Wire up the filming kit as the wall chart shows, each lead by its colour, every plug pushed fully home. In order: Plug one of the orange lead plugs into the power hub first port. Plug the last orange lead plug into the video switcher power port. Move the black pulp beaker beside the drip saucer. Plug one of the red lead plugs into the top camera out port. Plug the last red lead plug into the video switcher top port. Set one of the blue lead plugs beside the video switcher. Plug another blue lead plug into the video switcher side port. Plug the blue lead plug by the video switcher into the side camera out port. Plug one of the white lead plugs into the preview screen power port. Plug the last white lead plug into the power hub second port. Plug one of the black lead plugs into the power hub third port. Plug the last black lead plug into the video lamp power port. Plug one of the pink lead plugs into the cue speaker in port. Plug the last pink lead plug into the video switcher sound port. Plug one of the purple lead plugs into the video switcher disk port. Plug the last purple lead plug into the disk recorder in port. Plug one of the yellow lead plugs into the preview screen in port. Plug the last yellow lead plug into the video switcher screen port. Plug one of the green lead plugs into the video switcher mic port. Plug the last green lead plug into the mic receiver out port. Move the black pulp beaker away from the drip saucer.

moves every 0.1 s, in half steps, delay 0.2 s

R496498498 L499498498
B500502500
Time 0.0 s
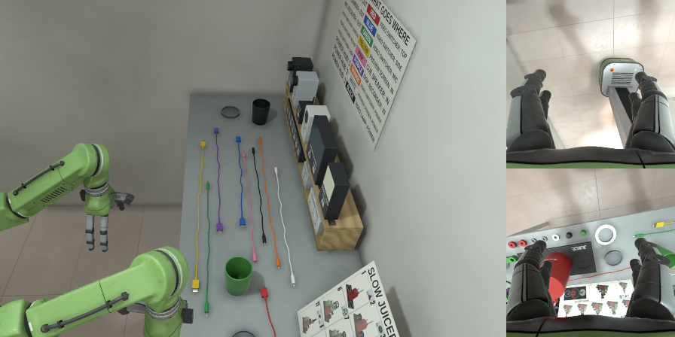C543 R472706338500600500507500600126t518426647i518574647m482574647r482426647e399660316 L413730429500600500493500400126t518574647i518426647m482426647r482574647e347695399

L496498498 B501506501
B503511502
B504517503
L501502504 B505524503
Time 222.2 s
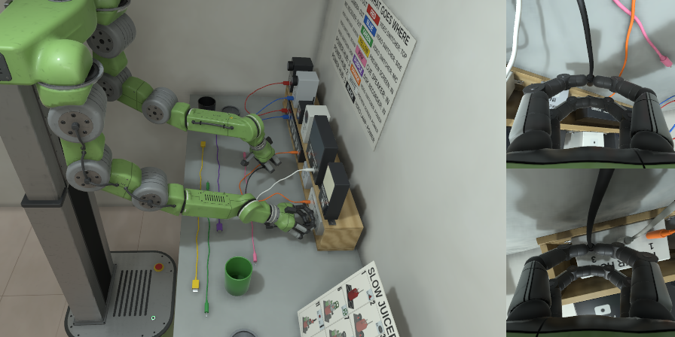C543 R570756463590540516492479597006t518490630i518512630m482504631r482495631e444702440 L536749526537588529438500579006t518510630i518488631m482495631r482505631e437690525

Ri503473479 Li502519487
Ri503473479 Li502519487
Ri503473479 Li502519487
Ri503473479 Li502519487
R512486499i503473479 Li502519487
R514484500i503473479 Li502519487
R517484500i503473479 Li502519487
R518486502i503473480 Li502519487
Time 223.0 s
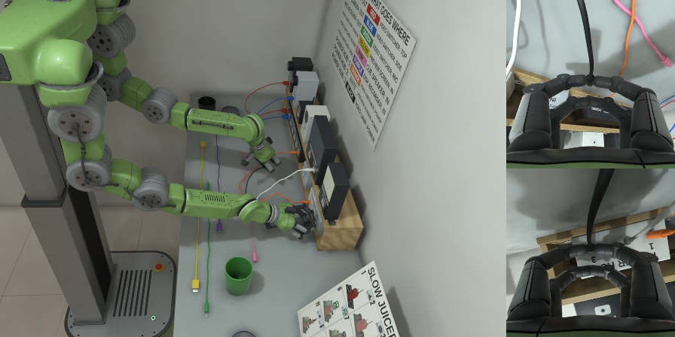C543 R570756463590540516492479597006t518490630i518512630m482504631r482495631e444701440 L535749526537588529438500579006t518510630i518488631m482495631r482505631e437690525

R520486501i503473480 Li502519487
R521486503i503473480 L500500500i502519487
R516490501i503473480 Li502519487
Li502519487
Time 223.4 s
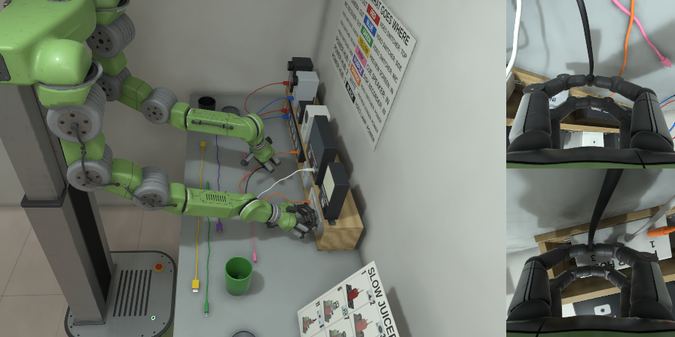C543 R572755463590540516492479597006t518490630i518512630m482504631r482495631e445701440 L535749526537588529438500579006t518510630i518488631m482495631r482505631e437690525

Li502519487
Li502519487
Li502519487
Li502519487
R513490501t500514491i500479487m500478483r500522484 Li502519487
R507490500t500505497i500492496m500491495r500509495 Li502519487
R500490500t500499500i500499500m500499500r500501500 Li502519487
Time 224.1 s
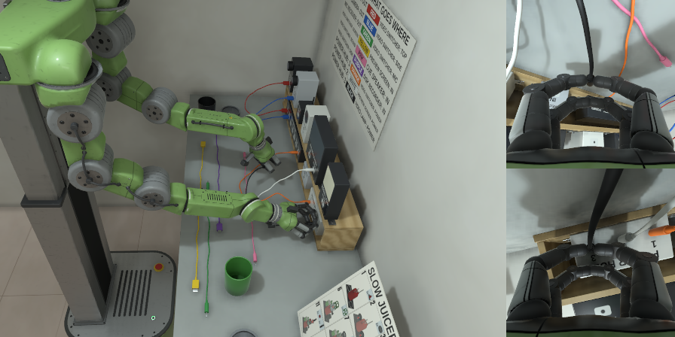C543 R572755463590540516492479598006t518490630i518512630m482504631r482495631e446701440 L535749526537588529438500579006t518510630i518488631m482495631r482505631e437690525

R500490500t500498500i500501500m500501500r500499500 Li502519487
R498492501501502497500t500498500i500502500m500501499r500499499 Li502519487
R497494499t500498500i500503500m500502499r500498499 Li502519487
Rt500497499i500503500 Li502519487
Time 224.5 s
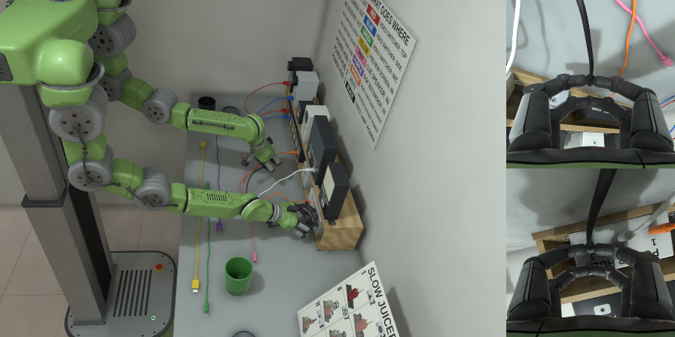C543 R572754464591539516492479597008t518488630i518512630m482506632r482493632e445701440 L536749526537588529438500579006t518510630i518488631m482495631r482505631e437690525

Rt500498500i500501500m500502500r500497500 Li502519487
R497500499t500500501i500499500m500506499r500495499 Li502519487
Rt500502501r500496500 Li502519487
Li502519487
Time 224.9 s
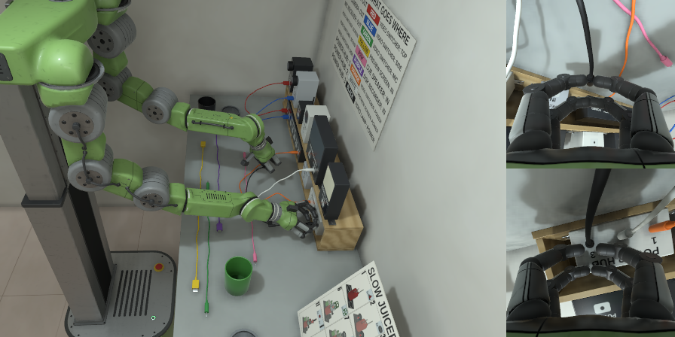C543 R572754463591539516492479597014t518485630i518515630m482508631r482491631e444701440 L536749526537588529438500579006t518510630i518488631m482495631r482505631e437690525

R497496499r500499500 L497498499i502519487
R489490498 L491492494500504500500i502519487
R478482493 L483484485502510499500i502519487
R463468477497498502500 L471472469502520496500i502519487
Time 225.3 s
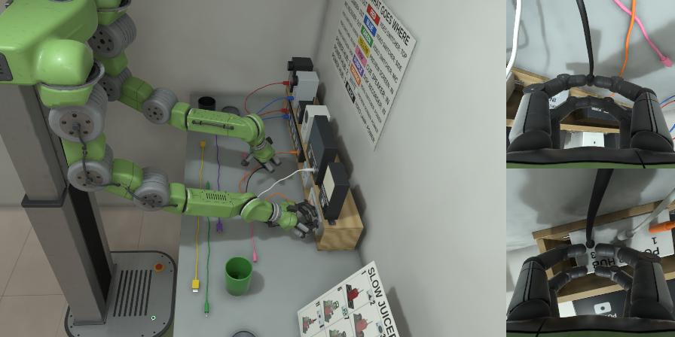C543 R572753463591539515492479597010t518487631i518514630m482513630r482487631e443701440 L535748525537588529439500579006t518510630i518488631m482495631r482505631e436690525

R453454457493494505500 L466460453503526493500i502519487
R454448437493492507500 L473450436505530489500i502519487
R463450421491490511500 L487444424507532485500i502519487
R473454412489488512500 L510442418509530484500i502519487
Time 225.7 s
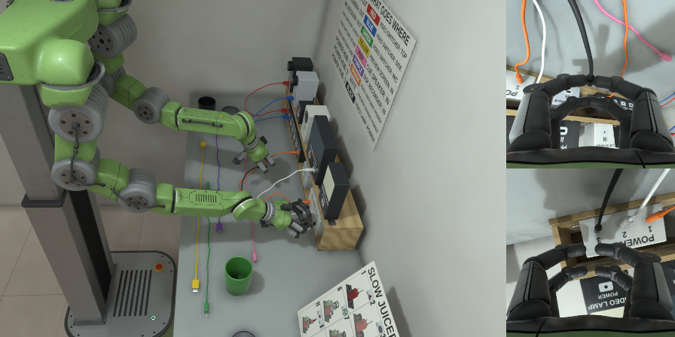C543 R563745455589542517490482598010t518487631i518514630m482513630r482487631e432701436 L530741516546585524454500589006t518510630i518488631m482495631r482505631e427691525

R482458406487488513500 L528446418508526483500i502519487
R487462403486490515500 L541450419505520482500i502519487
R490464400485490513500 L546454418504518481500i502519487
R491466402485490513500 L545462416504518481500i502519487
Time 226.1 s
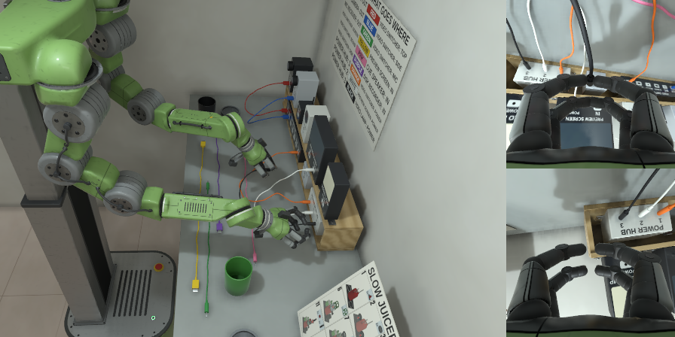C543 R559738438584551520484489598010t518487631i518514630m482513630r482487631e429699433 L534730500559579518470500596006t518510630i518488631m482495631r482505631e427690522

R493468405487490513500 L541472411504518481500i502519487
R495474419488492511500 L536490408504518481500i502519487
R496480435490494510500 L535508406502516482500i503519487
R498486458493496507500 L541526414500514483500i503519487
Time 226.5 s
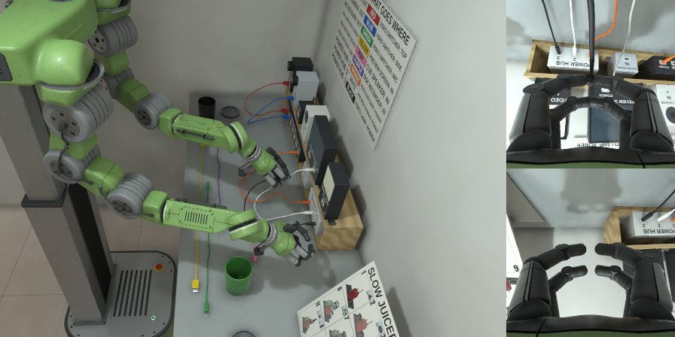C543 R557731418577560520477496597010t518487631i518514630m482513630r482487631e434696428 L544723482571569513482500598006t518510630i518488631m482495631r482505631e433688515

R498490475495498503500 L548530428500510486500i503519487
R498494489 L553524454499508491500i503519487
L555512477i503519487
L541506496i503519487
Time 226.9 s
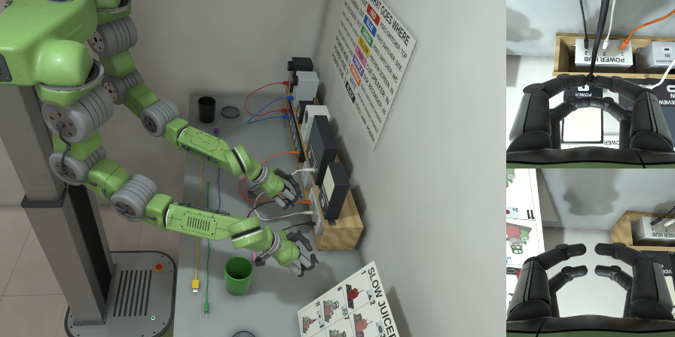C543 R557729409574564519475500597010t518487631i518514630m482513630r482487631e438694424 L554728464578562508491499600006t518510630i518488631m482495631r482505631e441688506

L525500505i503519487
L509500506i503519487
Li503519487
L498500504499500498500i503519487
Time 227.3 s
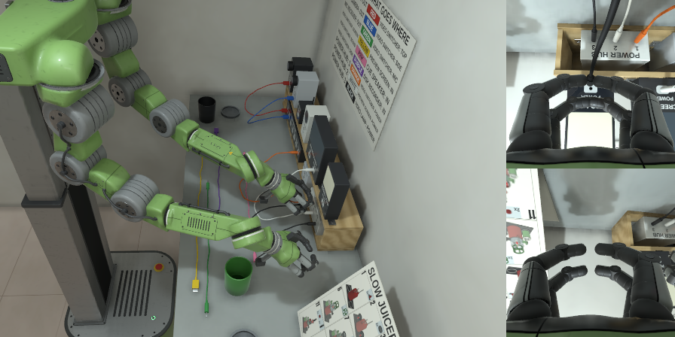C543 R557729409574564519475500597010t518487631i518514630m482513630r482487631e438693424 L562729462579561506492500600006t518510630i518488631m482495631r482505631e448685502

Li503519487
Li503519487
Li503519487
Li503519487
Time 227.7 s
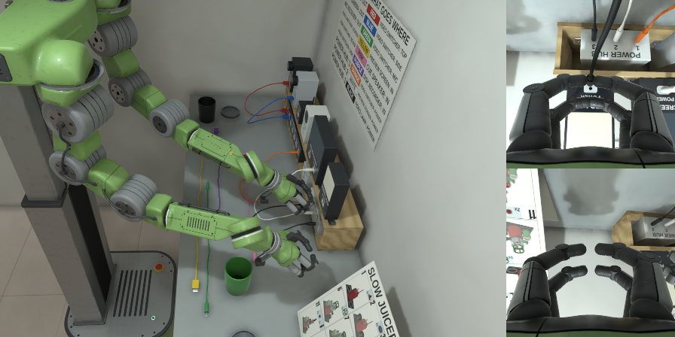C543 R557729409574564519475500597010t518487631i518514630m482513630r482487631e438693424 L562729462579560506492500600006t518510630i518488631m482495631r482505631e449685502

Li503519487
Li503519487
Li503519487
R498498504 Li503519487
Li503519487
Li503519487
Li503519487
Li503519487
Li503519487
L499496503t500486490i503523483m500523482r500476481
L506494505t500485490i503523483m500524481r500475481
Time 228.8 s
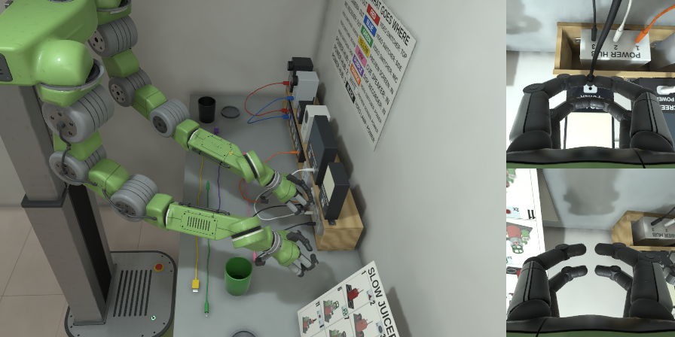C543 R557729409574564519475500597010t518487631i518514630m482513630r482487631e438693424 L562729462579560506492500600006t518510630i518488631m482495631r482505631e449685502

L515492504i503524482r500475480
L522490504t501485490i503524482
L522490504i503524482
L515494504i503524482
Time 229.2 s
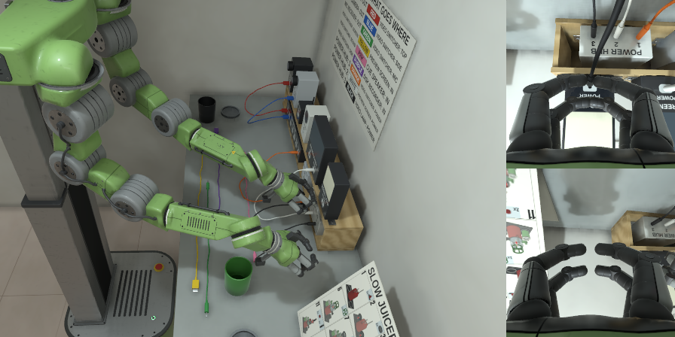C543 R557729409574564519475500597010t518487631i518514630m482513630r482487631e438693424 L566728463579560506492500600006t517510630i518488631m482495631r482505631e451683501

L508498504i503524482
Li503523482
Li503523482
Li503524482
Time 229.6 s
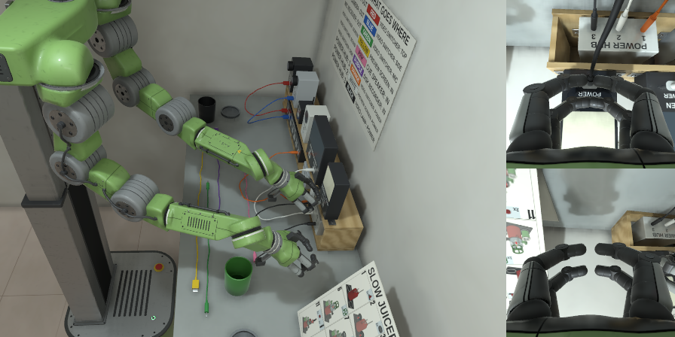C543 R557729409574564519475500597010t518487631i518514630m482513630r482487631e438693424 L569728463579560506492500600006t518510630i518488631m482495631r482505631e453682501

Li503524482
Lt500485489i503524482
Li503523482
L498496501t500483488i503526480m500527478r500473477
L503496501t501483487i503526479
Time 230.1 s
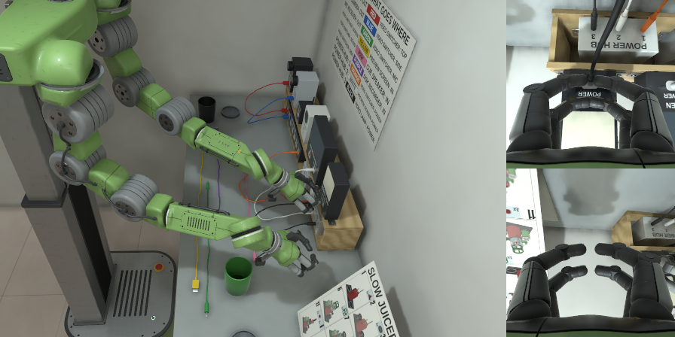C543 R557729409574564519475500597010t518487631i518514630m482513630r482487631e438693424 L568728463579560506492500600006t518510630i518488631m482495631r482505631e453682501

L506498501i503527479m500527477r500472476
L507498503i503527479
L507498503i503527479
L507496503i503526479
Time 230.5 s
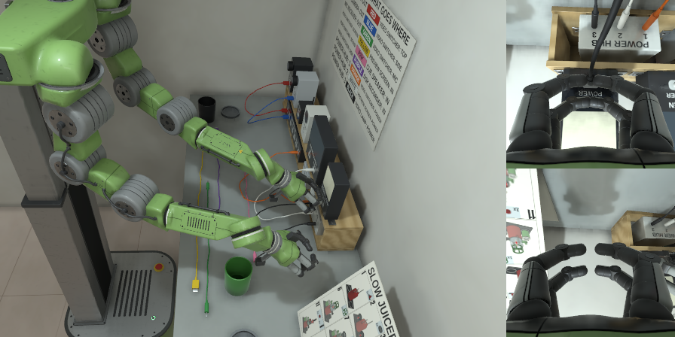C543 R557729409574564519475500597010t518487631i518514630m482513630r482487631e438693424 L570728463579560506492500600006t519510630i518488631m482495631r482505631e454681500

L505498504502500492500i503526480
L501496504503500479500t499483487i503526479
L499494503501500470500i503526479
L499494503502500467500i503526479
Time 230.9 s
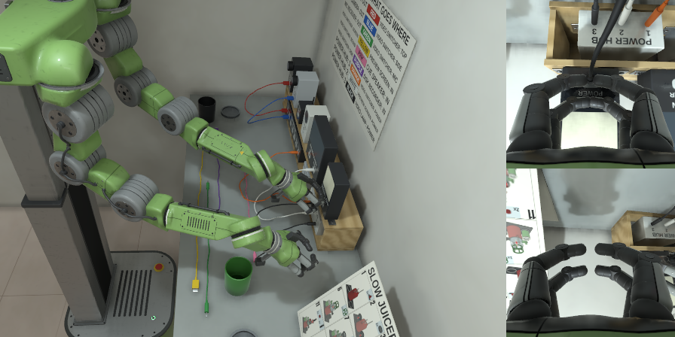C543 R557729409575564519475500597010t518487631i518514630m482513630r482487631e438693424 L571728463582557507492500600006t519510630i518488631m482495631r482504631e455681500

L501492502501502473500t501483488i503526480
Li503526480
L506492501500500493500i503526480
Li503526480
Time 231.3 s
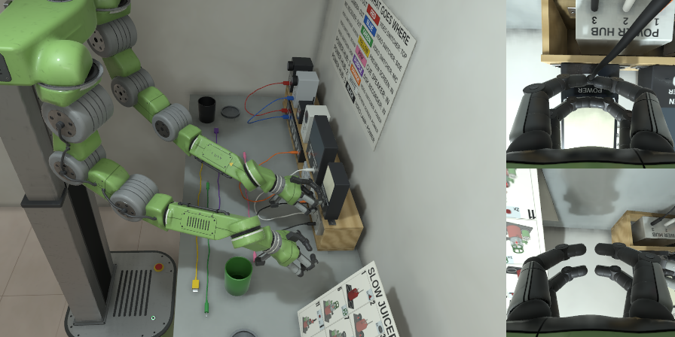C543 R557729409575564519475500597010t518487631i518514630m482513630r482487631e438693424 L571727463591541507493500600006t517510630i518488630m482495631r482504631e451688501

Li503526480
Li503526480
Li503526480
Li503526480
Li503526480
Li503526480
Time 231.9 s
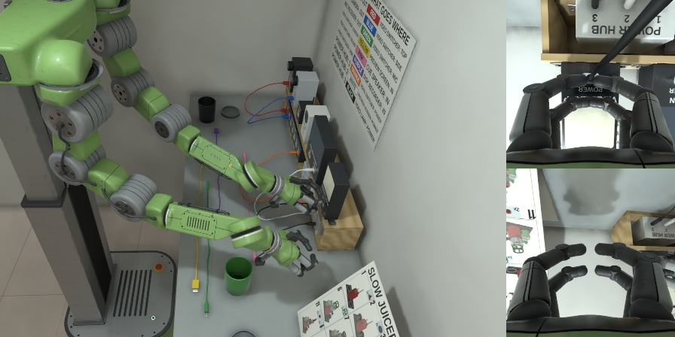C543 R557729409575564519475500597010t518487631i518514630m482513630r482487631e438693424 L571727463591540507493499600006t518510630i518488630m482495631r482504631e450689501

L508494504i503526480
L511492505i503526480
L512492504i503526480
L514492503i503527480
L517494503i503527480
Li503527480
L511496505i503526480
